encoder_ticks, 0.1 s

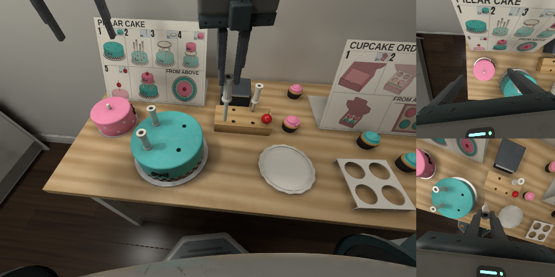R joints 125 28 -101 113 -59 84 -99, 482 -84 283, 0 -1 -100, 0 -100 1, 25. L joints 119 36 -105 75 -69 98 -143, 683 288 305, 0 0 -100, 0 -100 0, 128. Torso joints 585. Camera 129 -6 541, 58 -5 -81, -8 -100 0
3474,2363,896,3338,1373,3006,921,25,3397,2454,850,2896,1268,3162,424,128,585

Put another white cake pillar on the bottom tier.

3485,2275,915,3344,1397,2964,1003,0,3396,2455,850,2897,1268,3162,424,128,586
